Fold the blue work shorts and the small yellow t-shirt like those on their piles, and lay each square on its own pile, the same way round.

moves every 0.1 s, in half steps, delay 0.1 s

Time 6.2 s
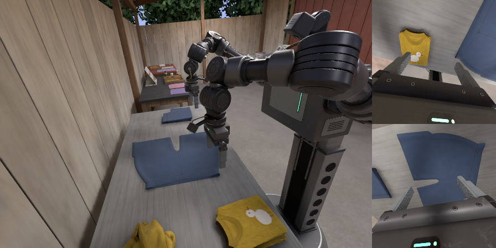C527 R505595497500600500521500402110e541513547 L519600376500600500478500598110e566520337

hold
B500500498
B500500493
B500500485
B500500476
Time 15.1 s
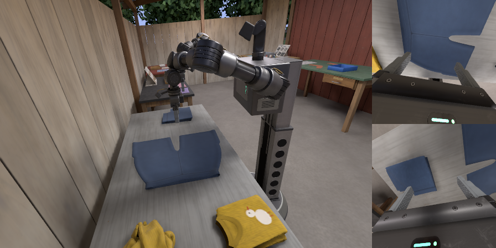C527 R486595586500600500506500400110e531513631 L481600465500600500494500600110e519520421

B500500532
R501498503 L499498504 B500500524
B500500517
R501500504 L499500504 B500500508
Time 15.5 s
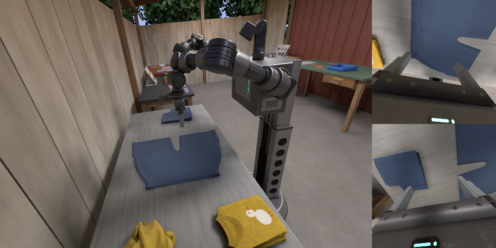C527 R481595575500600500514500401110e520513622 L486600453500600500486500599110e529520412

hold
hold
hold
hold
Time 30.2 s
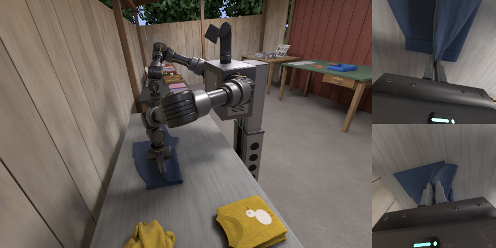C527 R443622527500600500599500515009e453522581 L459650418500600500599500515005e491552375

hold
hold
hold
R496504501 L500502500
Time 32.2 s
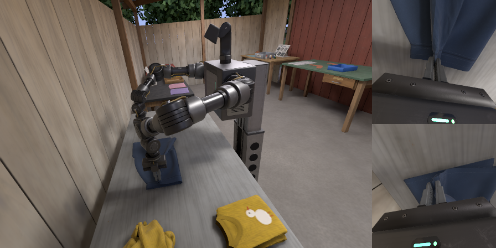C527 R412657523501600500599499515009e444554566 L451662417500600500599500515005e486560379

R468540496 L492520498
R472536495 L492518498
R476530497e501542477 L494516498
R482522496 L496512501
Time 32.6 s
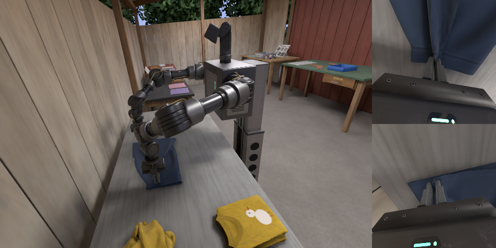C527 R405665522501600500599500515009e444563560 L449667417500600500599500515005e485563381

R487514500 L497508501
R494506500
hold
hold
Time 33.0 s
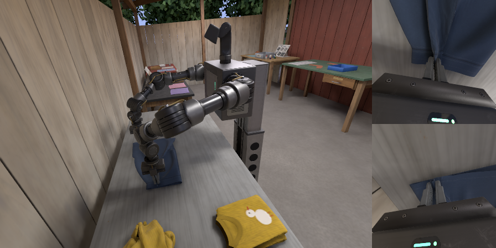C527 R403668522500600500599500515009e444568557 L449667417500600500599500515005e485564381

hold
R498500499500500500510 L501504498500500500510
R498498499 L499502497500500500504
R496498499500500500504 L499500497500500500511
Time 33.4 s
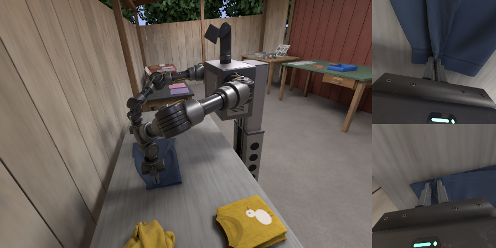C527 R403668522500600500599500515019e444568557 L448667417500600500599500515005e485564381

R492496498 L496496499
R492496500500500500510 L494492500500500500517
R492494500 L492490500
R492492500500500500510 L494492500500500500511
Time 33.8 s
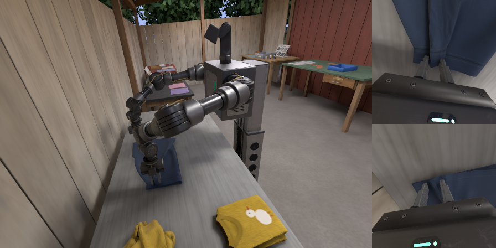C527 R401667522500600500599500515030e445568556 L447667416500600500599500515027e485563381

R490490499 L492490500
R490488499500500500510 L490490499500500500511
R490488497 L490490499
R490488499500500500510 L490490499500500500510
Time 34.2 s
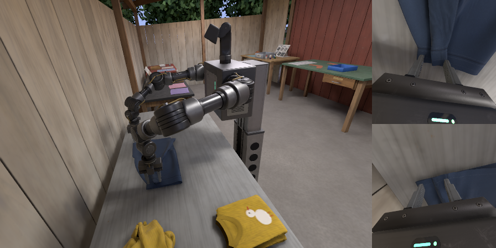C527 R399665521500600500599500515050e445567555 L445665416500600500599500515049e484562382

R492490500 L490490499
R492490500500500500510 L490490499500500500511
R494492500 L494494500
R496494499 L496496499
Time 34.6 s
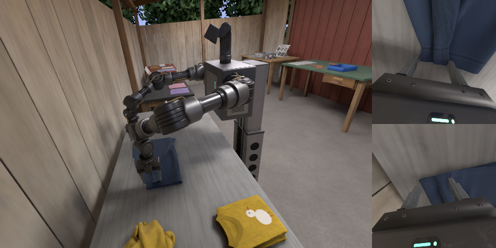C527 R397663521500600500599500515070e445567553 L443663416500600500599500515070e484561383

hold
hold
hold
R510502501500500500487 L503500503
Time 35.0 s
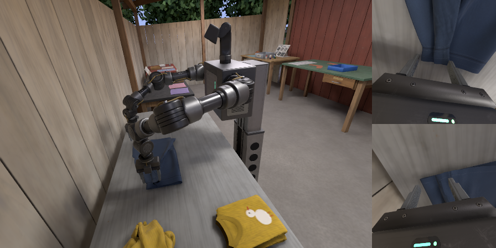C527 R397662521500600500599500515070e445566552 L443662416500600500599500515070e483561383

R520502502500500500474 L505500506
R532502506 L507500511
R538504506500500500471 L510500514
R536504505 L510502514
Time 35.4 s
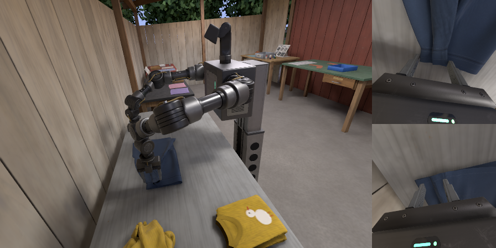C527 R402663522500600500599500515037e444565556 L444663417500600500599500515070e483561383

R529504503 L508504509
R516508503 L505506504
R506512500 L501510503
R502516501 L499512502e496504505
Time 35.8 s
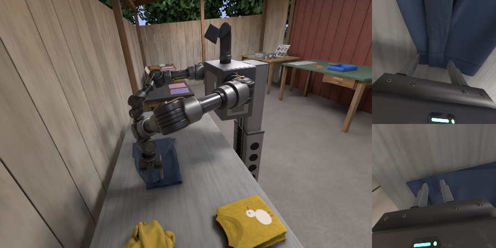C527 R407664522500600500599500515030e444564562 L446664419500600500599500515070e483562383

R500518500 L499514502e496502507
R500516500 L502512501
R500510500 L502510501
R500504500
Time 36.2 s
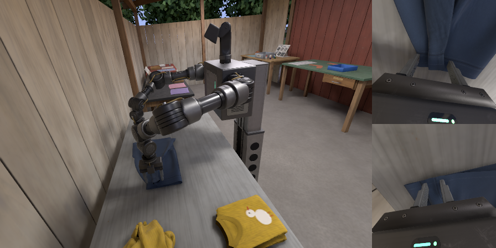C527 R407668522500600500599500515030e444567561 L446666419500600500599500515070e483562384

L500502500
hold
R502500501
hold
hold
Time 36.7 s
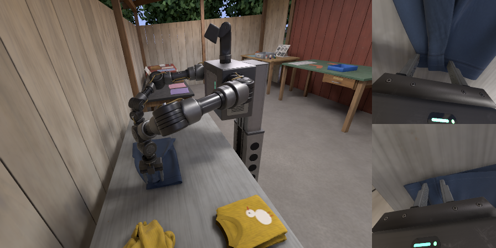C527 R407668522500600500599500515030e444567561 L446667419500600500599500515070e482563384

R500502500
hold
R500502500
R500504500
hold
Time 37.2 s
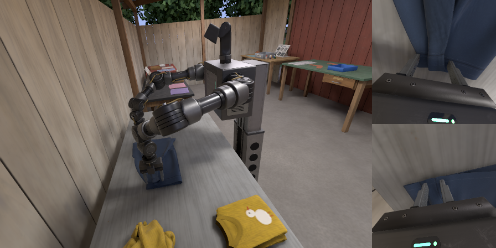C527 R407669522500600500599500515030e444568561 L446667419500600500599500515070e482563384

R500504500500500500493
hold
R502504501
hold
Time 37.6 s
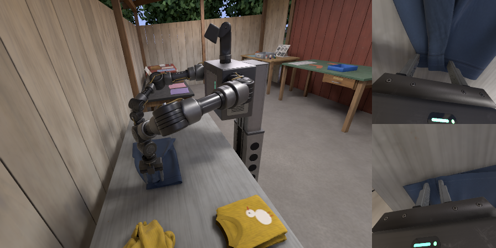C527 R407669522500600500599500515023e444568560 L446667419500600500599500515070e483563384

R500504500500500500496
hold
hold
hold
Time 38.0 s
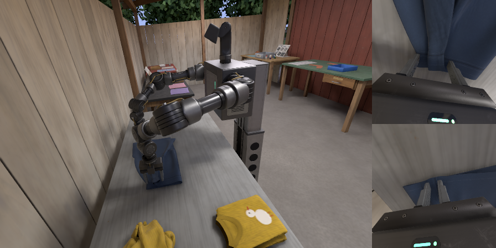C527 R407670522500600500599500515019e444568560 L446667419500600500599500515070e482563384

R500504500500500500494
hold
R502502501500500500496
hold
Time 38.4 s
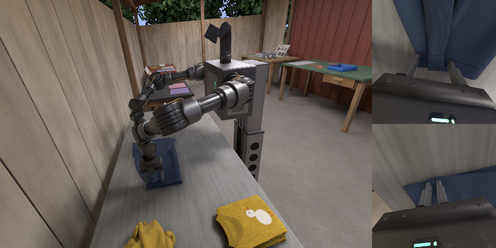C527 R407670522500600500599500515009e444569560 L446667419500600500599500515070e482563384

R499502502500500500497
R500504500
R500504500500500500495
R500502500
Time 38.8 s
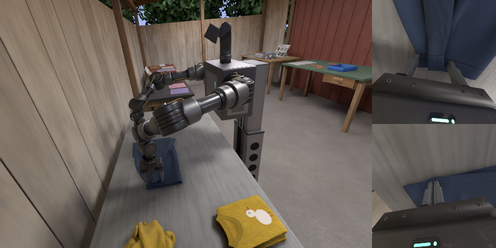C527 R407670522500600500599500515000e444569560 L446667419500600500599500515070e482563384

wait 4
R499504502
hold
hold
hold
R497504501 L498500499
R496504501 L494500500
R490504499 L490500499
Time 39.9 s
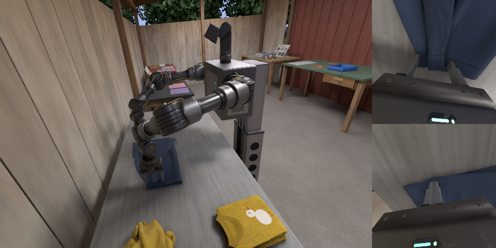C527 R407670522500600500599500515000e444569560 L445667419500600500599500515070e483563384

R484502499 L485500500
R480502498 L482500498
R480502498 L478500497
R480502498 L480500496
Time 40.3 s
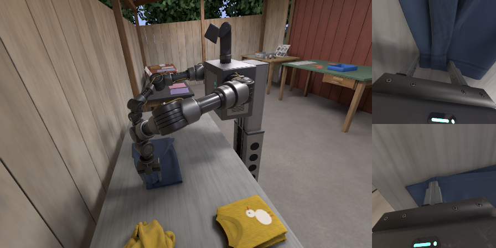C527 R404670522500600500599500515000e445570558 L442667419500600500599500515070e481563386

R477504499 L480500496
R477502499 L482500496
R482502498 L484500499
R485502500 L485500500
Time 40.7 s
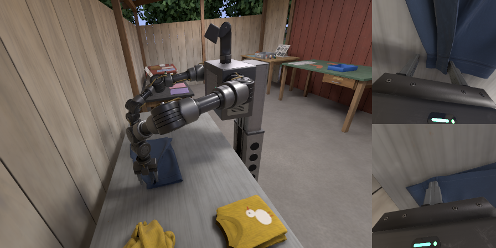C527 R400670521500600500599500515000e445571553 L438667418500600500599500515070e480564388

R490502499 L492500500
L496500499
hold
hold
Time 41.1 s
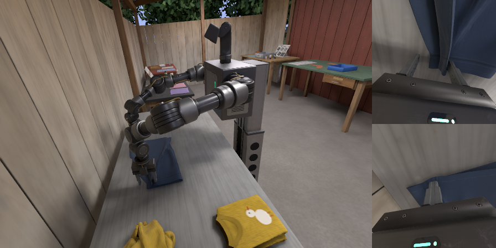C527 R398670521500600500599500515000e446572550 L437667418500600500599500515070e479564389

R499498502500500500510 L497500501
R499492502500500500513 L496500501
R501484503 L491500501
R504478501499500502511 L487500500
R506476502 L484500499
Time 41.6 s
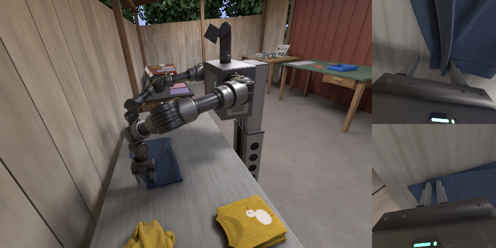C527 R398668521500600500599500515013e446571552 L436667418500600500599500515070e479564389

R506476502500500500507 L482500498
R508480502 L479500500
R508482500500500500506 L479500500
R508484500 L479500500
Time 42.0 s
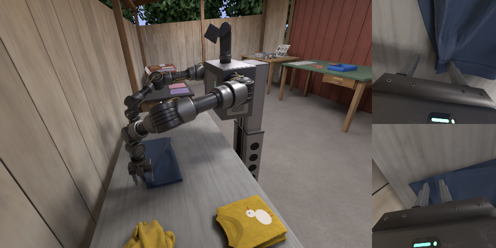C527 R400663521500600500599500515025e445566555 L432667418500600500599500515070e477565392

R510486501500500500506 L477500499
R510486501 L477500499
R508486500501500498506 L481500500
R508486500 L483498501
